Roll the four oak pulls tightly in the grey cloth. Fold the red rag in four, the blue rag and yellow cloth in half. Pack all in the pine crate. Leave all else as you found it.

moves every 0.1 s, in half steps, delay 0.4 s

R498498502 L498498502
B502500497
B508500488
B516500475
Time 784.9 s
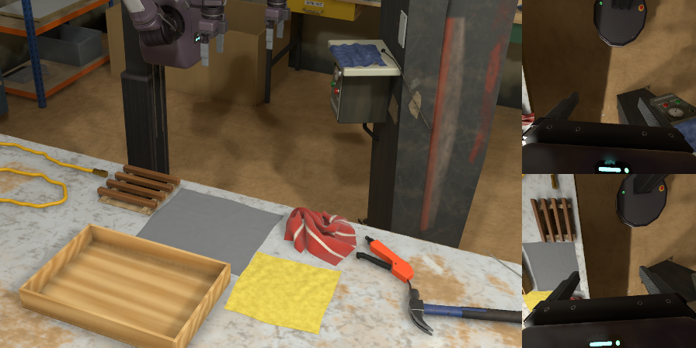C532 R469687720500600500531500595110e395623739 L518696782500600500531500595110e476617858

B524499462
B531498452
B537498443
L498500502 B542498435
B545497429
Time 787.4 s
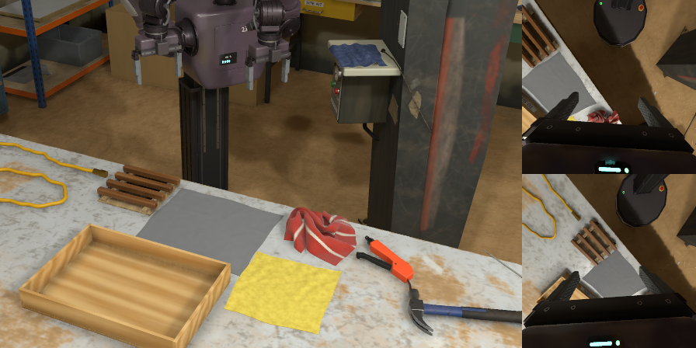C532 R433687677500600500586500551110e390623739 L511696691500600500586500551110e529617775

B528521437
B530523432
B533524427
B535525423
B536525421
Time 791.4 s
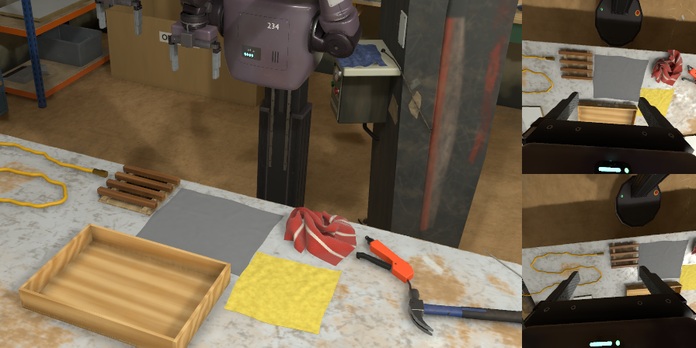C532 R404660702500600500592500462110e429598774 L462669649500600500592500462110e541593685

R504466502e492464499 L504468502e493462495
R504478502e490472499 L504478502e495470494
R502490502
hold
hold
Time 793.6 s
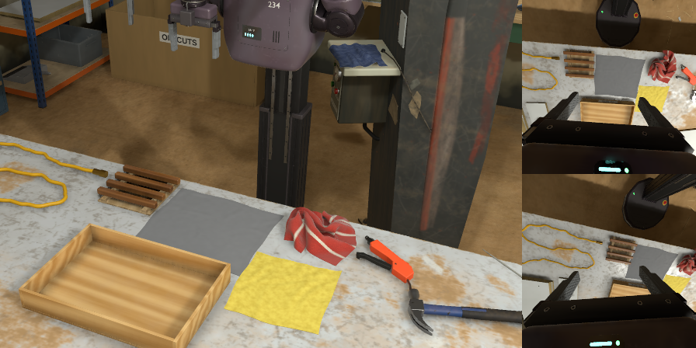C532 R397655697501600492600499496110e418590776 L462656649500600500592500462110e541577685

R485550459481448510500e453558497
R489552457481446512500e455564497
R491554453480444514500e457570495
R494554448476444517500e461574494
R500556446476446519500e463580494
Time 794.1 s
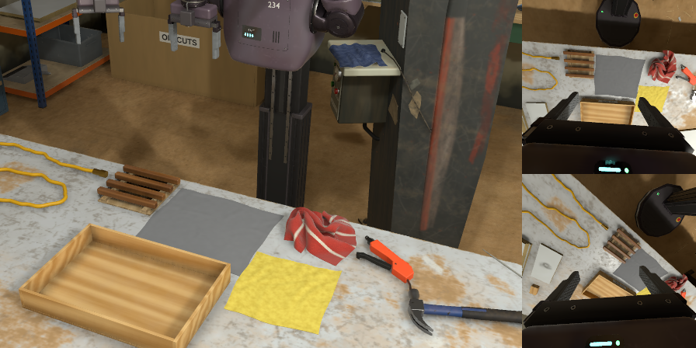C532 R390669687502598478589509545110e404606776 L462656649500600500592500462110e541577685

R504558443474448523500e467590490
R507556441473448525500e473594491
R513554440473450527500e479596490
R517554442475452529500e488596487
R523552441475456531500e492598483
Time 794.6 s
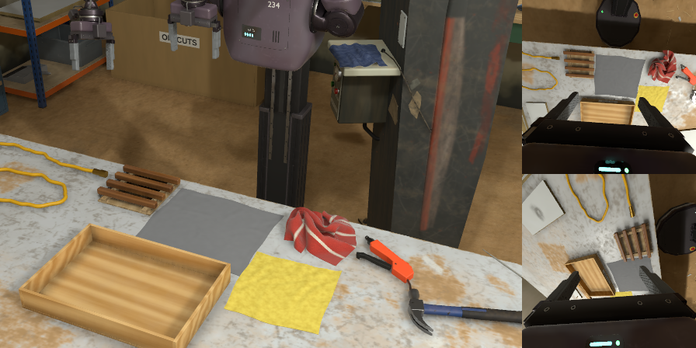C532 R388685673504592460552532579110e393627775 L462656649500600500592500462110e541577685

R526552443476460533500e500602486
R530546442476462535500e508606481
R534546448478466537500e518606478
R538542449480470539500e526604477
R541540453484474538500e531600476
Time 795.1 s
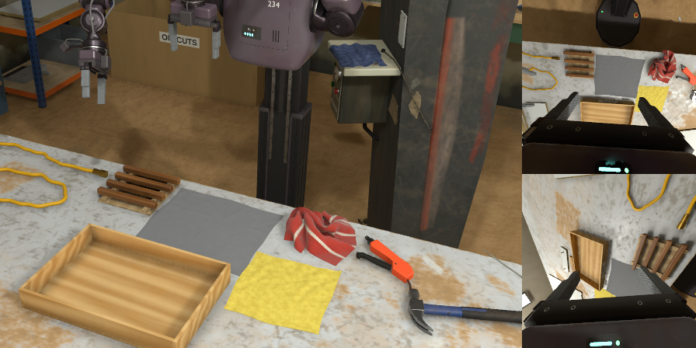C532 R392700656503580440502560580110e390654771 L462656649500600500592500462110e541577685

R543540457488476538500e539596473
R546538462492478539500e547592472
R546534466496480539500e553588472
R551532472500482536500e559582471
R549530474502486532500e565576472
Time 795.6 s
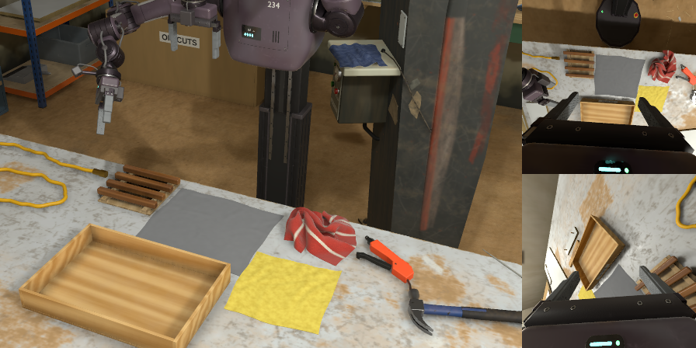C532 R401713641497569427458565563110e398681765 L462656649500600500592500462110e541577685

R535528476505500526500e571572470
R496530482507528509500e571562468
R455532495507560489500e559544469
R431538514505580475500e543530475
R429542532502588468500e532520478
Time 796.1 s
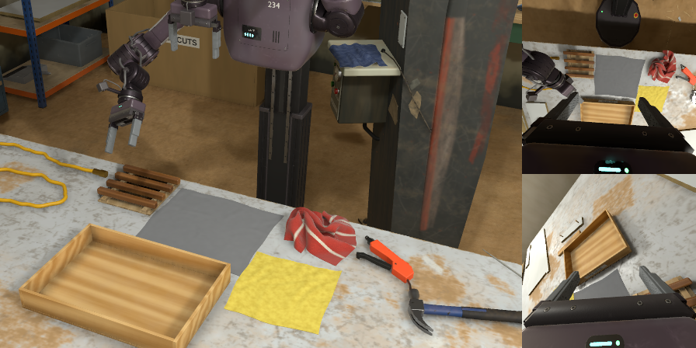C532 R412722633489566425431549554110e411699759 L462656649500600500592500462110e541577685

R441548547504588467500e526516479
R458548553506582469500e524512477
R474546555511574471500e523512473
R488542554517562472500
R503534546523542471500
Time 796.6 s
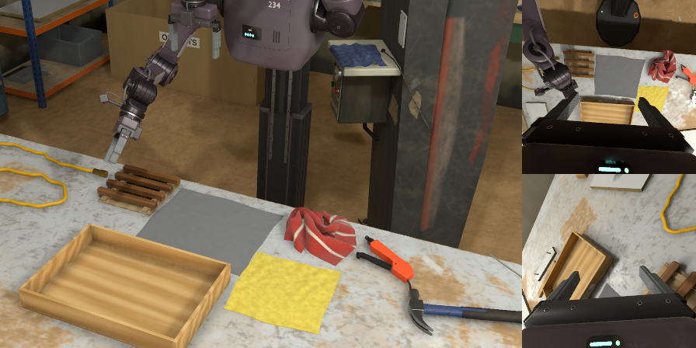C532 R401733634461574445476549584110e426711752 L462656649500600500592500462110e541577685

R516522532525522471500e533510452
R525514521521506471500e527504453
R527506511517496476500e521502459
R529502505514490478500e520500463
R529500503510488479500e516500468
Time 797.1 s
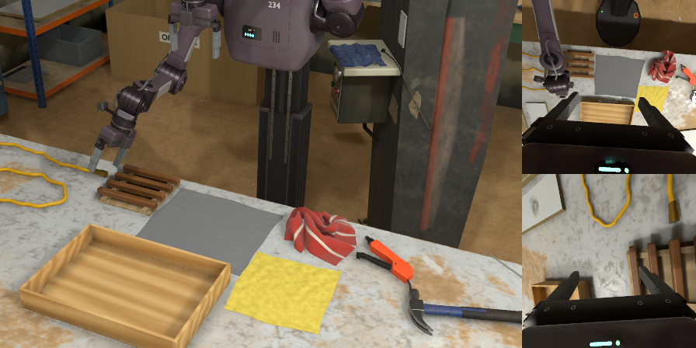C532 R396746648464592486545530584110e436716741 L462656649500600500592500462110e541577685

R528500501506488481500e515498472
R526500499504490483500e513498476
R524498499504492485500
R522498499505492487500
R516498500501494492500
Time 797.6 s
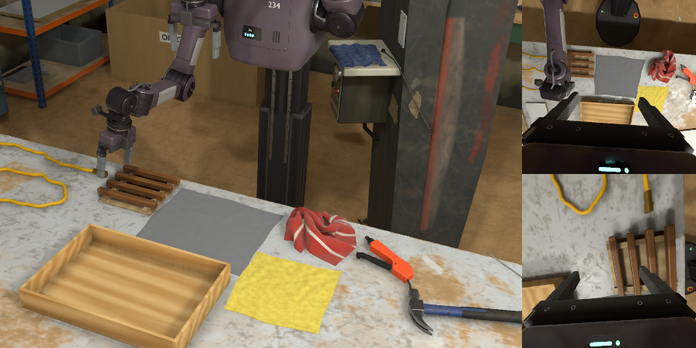C532 R403748650487599497544508590110e442716733 L462656649500600500592500462110e541577685

R512498501501496494500
R508498501
hold
hold
hold
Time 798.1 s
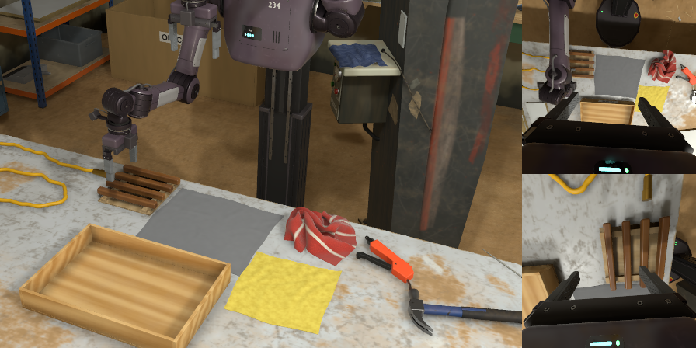C532 R408748650498600500538501593110e445716729 L462656649500600500592500462110e541577685

hold
R504496502
R504496504
hold
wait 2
R502510502500500500494
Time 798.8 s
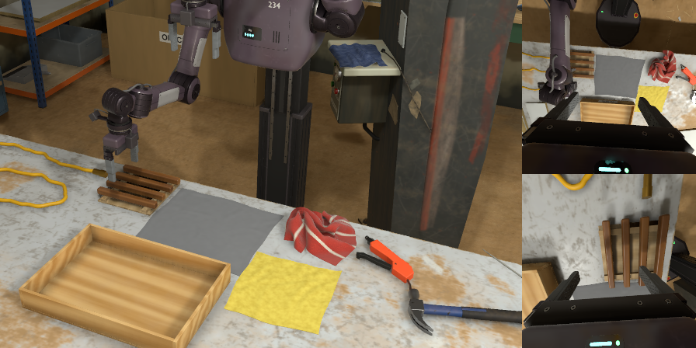C532 R409748650500600500537500593110e445716729 L462656649500600500592500462110e541577685

R504522500
R504528500
R504528502498498500500
R502528502498498500494
R502526502
R502526500500500500494
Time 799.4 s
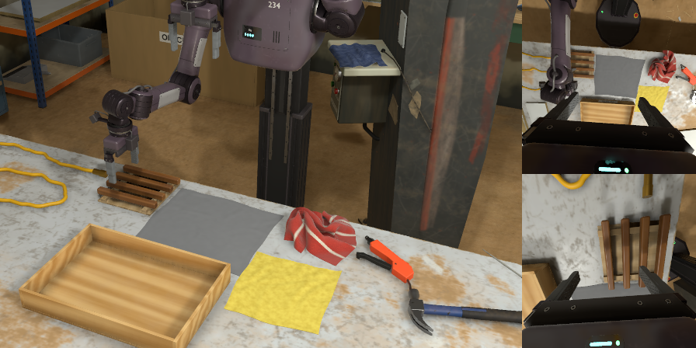C532 R409751650500600501537499593109e447716729 L462656649500600500592500462110e541577685

R504528500
R504528502498500500494
R502526502
R502526502500500500494
R502524502
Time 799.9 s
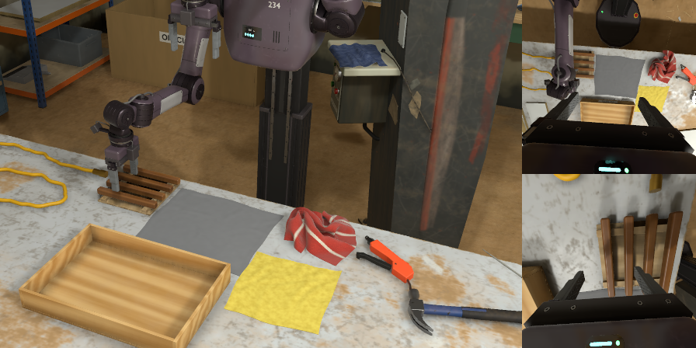C532 R409758650500600500536500593092e449717730 L462656649500600500592500462110e541577685

R502524502500500500494
R502524500
R504524500500500500494
R504526502
R504528504500500500494
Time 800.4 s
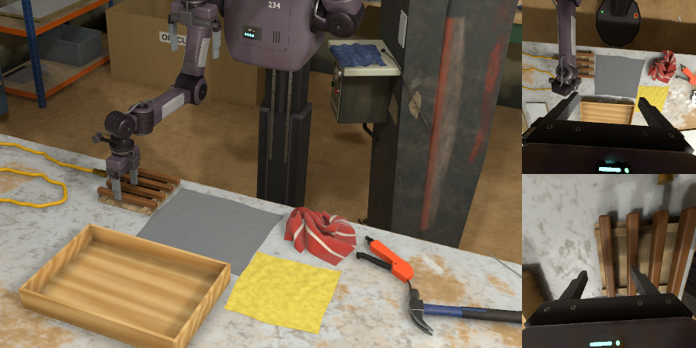C532 R409767650501600500536500593074e451717730 L462656649500600500592500462110e541577685

R504528504498500500500
R502526498496500500494
hold
R500526496494500503494
hold
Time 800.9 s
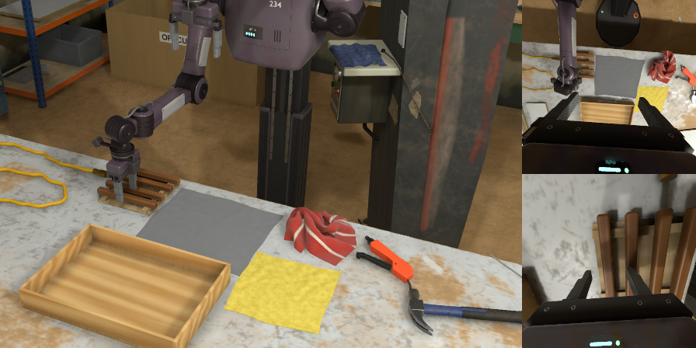C532 R409769650501600501536498593063e450716729 L463656649500600500592500462110e540577685

R500526498492500503494
hold
R502526498492500501494
hold
R502526498494500503494
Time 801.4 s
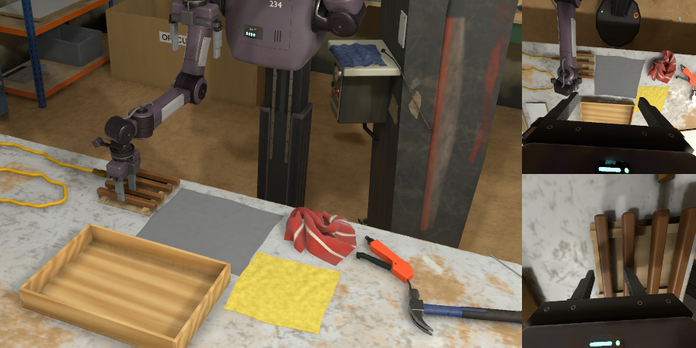C532 R410769651501600503536497593048e450716728 L463656649500600500592500462110e540577685

hold
R502526500494500501494
hold
R502528500494500503494
hold
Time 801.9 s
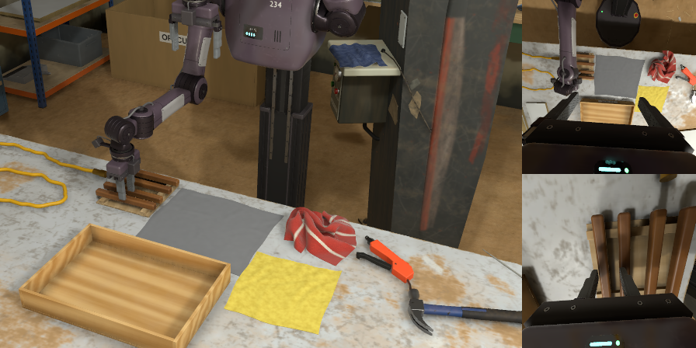C532 R409769650501600502536498593039e450717728 L463656649500600500592500462110e540577685

R500528502496500500494
L498500498
R500528500496500500494
hold
R503528506498500500494
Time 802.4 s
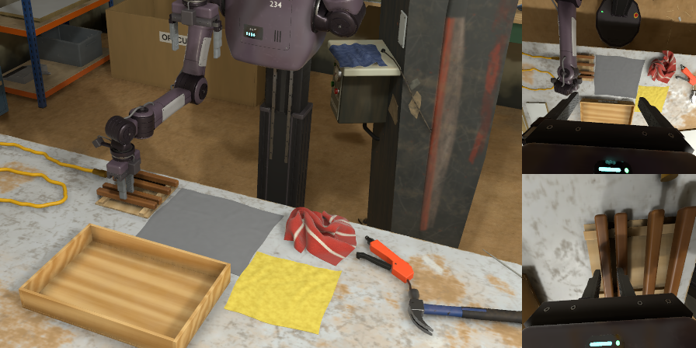C532 R410769650500600501536499593029e450717729 L463656649500600500592500462110e540577685

hold
R505528509500500500494
R505528509
R506528513500500498495
R505528511500500498497
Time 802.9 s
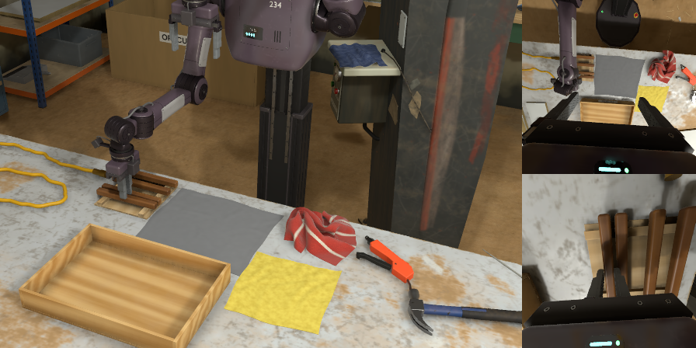C532 R409769649500600500536500593017e451717728 L463656648500600500592500462110e540577685

R505528509502500500497
hold
hold
R500502498500500500500
hold
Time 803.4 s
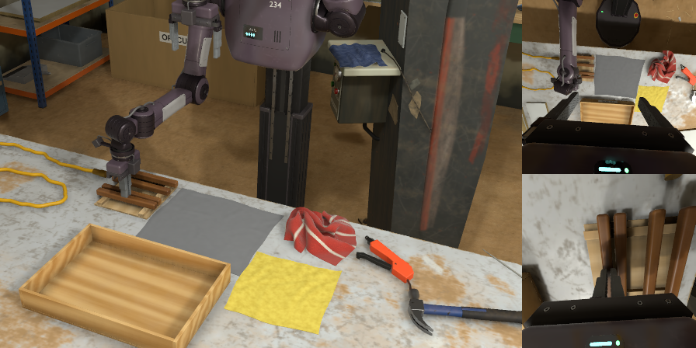C532 R409769649500600499536501593001e451717729 L463656649500600500592500462110e540577685

hold
hold
hold
R505492507
R505486509502502500540
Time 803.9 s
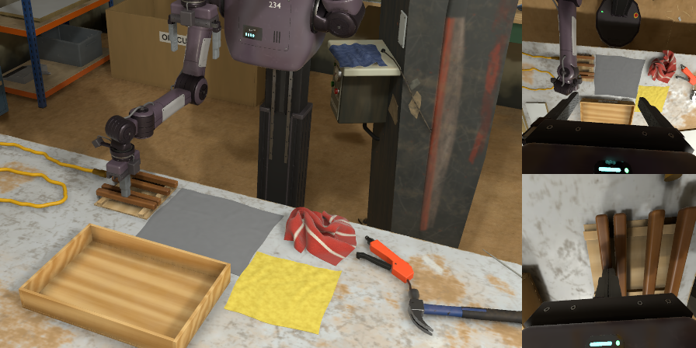C532 R409769649500600499536501593000e451717729 L462656648500600500592500462110e540577685

R503486508502502500540
R505492506502500500540
R505496506500500500540
R505496507500500500540
R505496507500500500540
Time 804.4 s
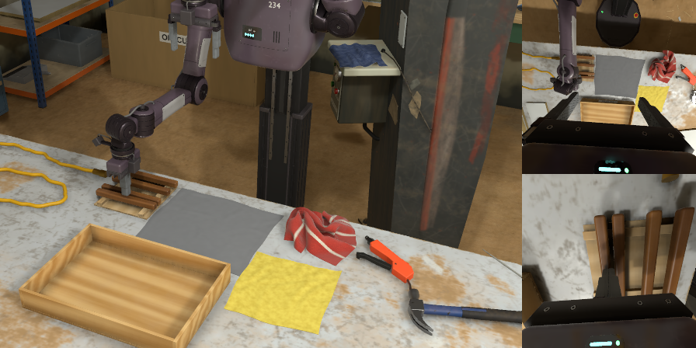C532 R409768650500600499537501593000e451717730 L462656649500600500592500462110e541577685

R505498507500500500529
hold
hold
hold
hold
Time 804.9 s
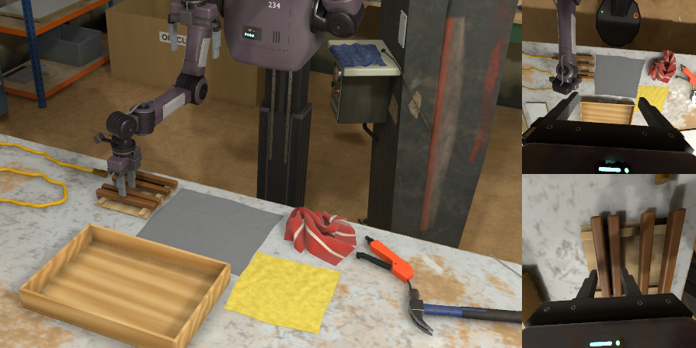C532 R410766651500600500537500593049e451717731 L462656649500600500592500462110e541577685

hold
R502506502
R502516502
R502520502
R502520502
R502520500
R502518502
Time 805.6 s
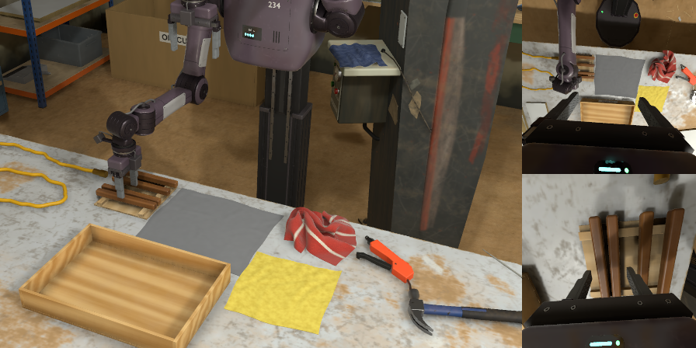C532 R410768652500600500537500593064e452718732 L462656649500600500592500462110e541577685

R502510502
R502502502
hold
R502498502500500500494
hold
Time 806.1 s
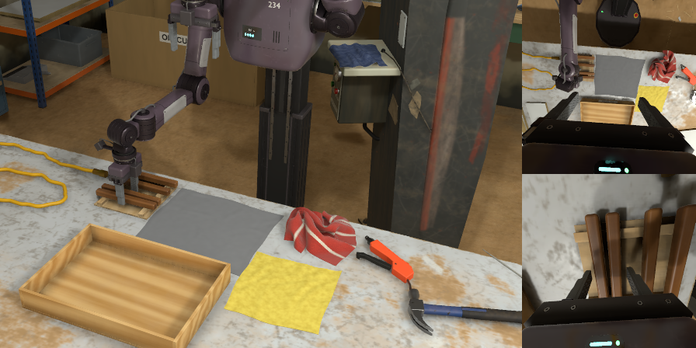C532 R410773652500600500537500593064e453718731 L462656649500600500592500462110e541577685

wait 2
R502498500500500500494
hold
R502498502500500502494
hold
R502498502500500500494
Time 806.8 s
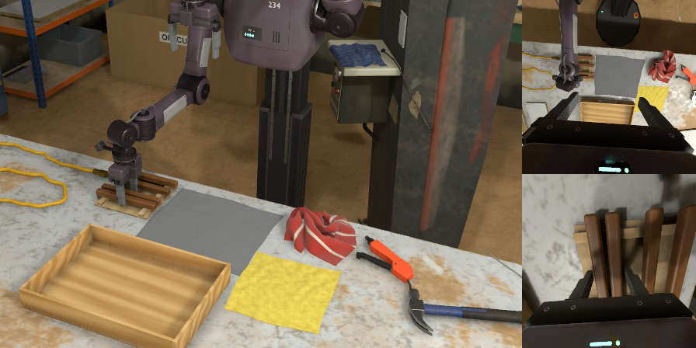C532 R410774652500600500537500593052e453718731 L462656649500600500592500462110e541577685

hold
R502498500498500500494
hold
R502498502500500500494
hold
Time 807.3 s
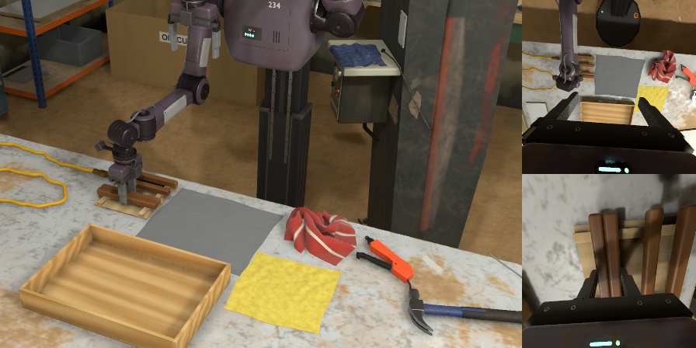C532 R410774652500600500537500593040e453718732 L462656649500600500592500462110e541577685

hold
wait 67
R504484500
R506470499
R506462497
R510466497500502500500
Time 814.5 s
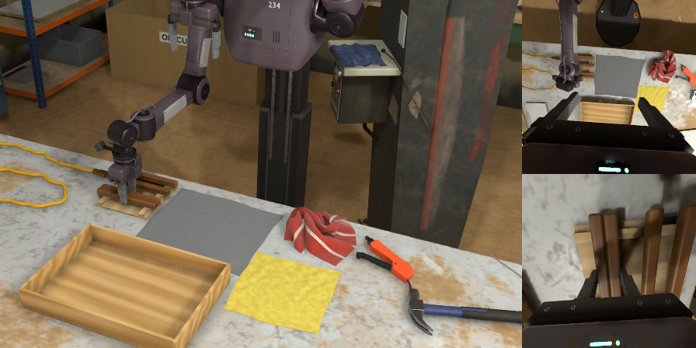C532 R410774652500600500537500593039e453718732 L462656649500600500592500462110e541577685

R525478491500514500500
R541492485500528500500
R546498483500534500500
R546498483500536500500
R546498483500536500500
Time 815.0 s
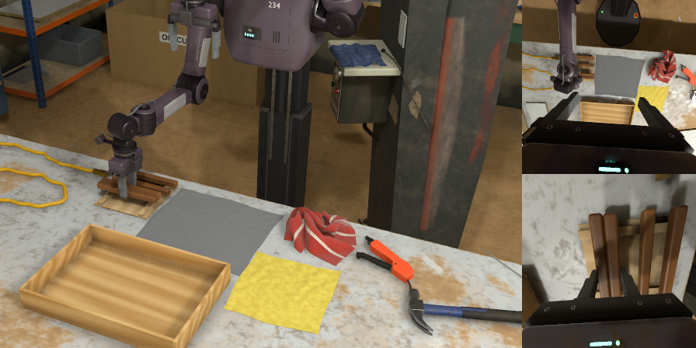C532 R411767651500600500537500593039e452718732 L462656649500600500592500462110e541577685

R546498483500534500500
R548500482500534500500
R548498482500534500500
R546498483500534500500
R546498483500534500500
